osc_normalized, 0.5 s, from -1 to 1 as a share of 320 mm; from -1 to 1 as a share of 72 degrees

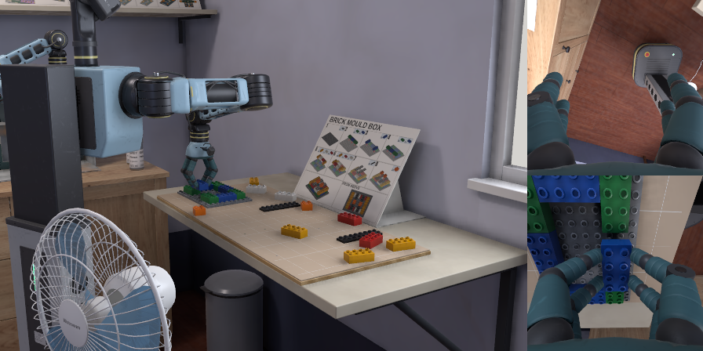R 403 -88 68, -2 1 -100, -92 40 3, 25, tips 19 -19 130, 19 22 131, -19 21 131, -19 -20 131. L 286 421 298, 0 0 -100, 0 -100 0, 112, tips 19 66 131, 19 -66 131, -19 -66 131, -19 66 131. Base. Camera -1062 -1314 510, 81 54 -22, 55 -83 -1

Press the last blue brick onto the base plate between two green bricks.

[0.000, -0.006, -0.005, 0.013, -0.007, -0.003, 0.82, 0.000, -0.005, 0.003, 0.000, -0.002, -0.003, 0.000, -0.002, -0.004, 0.000, 0.000, 0.000, 0.000, 0.000, 0.000, 0.000, 0.000, 0.000, -1.00, 0.000, 0.000, 0.000, 0.000, 0.000, 0.000, 0.000, 0.000, 0.000, 0.000, 0.000, 0.000, 0.000, 0.000, 0.000]
